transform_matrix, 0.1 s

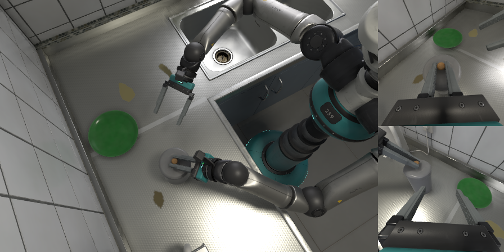R 499 -276 979, 70 44 -57, 54 -84 1, 80. L 551 -125 961, 53 -62 -58, -76 -65 0, 20. Camera 612 78 1831, -17 -31 -93, -88 48 0
right matrix: 0.474 0.538 0.697 0.499 0.309 -0.843 0.440 -0.276 0.824 0.007 -0.566 0.979; gripper: 0.080
left matrix: 0.380 -0.761 0.526 0.551 -0.442 -0.649 -0.620 -0.125 0.813 0.003 -0.583 0.961; gripper: 0.020

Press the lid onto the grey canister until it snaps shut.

right matrix: 0.474 0.538 0.697 0.499 0.310 -0.843 0.440 -0.276 0.824 0.007 -0.566 0.979
left matrix: 0.385 -0.761 0.523 0.551 -0.443 -0.649 -0.618 -0.125 0.809 0.006 -0.587 0.960; gripper: 0.000
